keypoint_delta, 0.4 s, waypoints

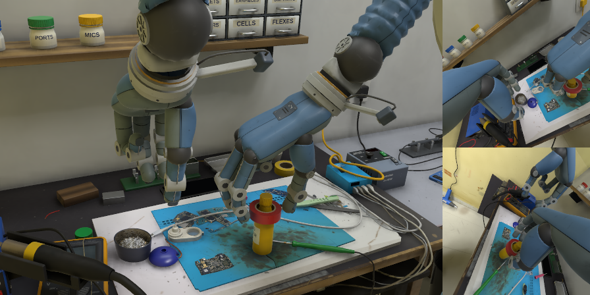R 98 464 756, -4 100 9, -97 -2 -23, 69, tips 27 27 198, 42 122 200, 11 122 200, -18 66 100. L -85 372 678, 0 100 0, 42 0 -91, 56, tips 26 -34 198, 42 -116 200, 11 -116 200, -19 -65 106. Camera 584, 1 42 91, 100 -3 0

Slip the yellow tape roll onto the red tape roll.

R502458508504500501495500498t500500500i500500500m500500500r500498506 L500500500501500496498500504t500500500i500500500m500500500r500500500
